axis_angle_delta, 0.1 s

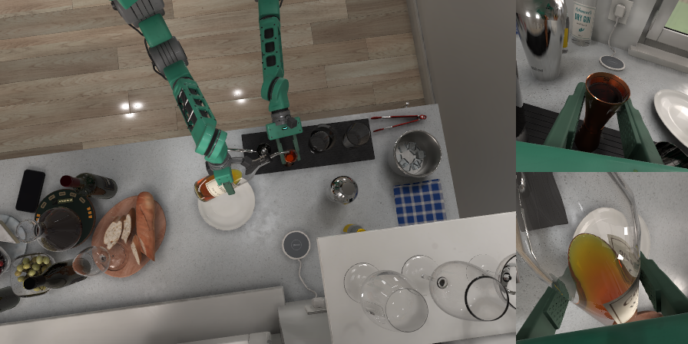R 502 -382 1024, 35 -13 -93, 81 -46 37, 74. L 592 -188 1008, 85 -46 -24, -48 -88 0, 39. Base. Camera 653 -390 2282, -9 8 -99, 67 74 0

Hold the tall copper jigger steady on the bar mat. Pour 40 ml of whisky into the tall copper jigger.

right position: 0.0 0.0 0.3; rotation: -1.00 0.02 0.01 0.3; gripper: 6.4
left position: 0.0 0.0 0.1; rotation: -0.62 -0.78 -0.03 0.2; gripper: 3.0
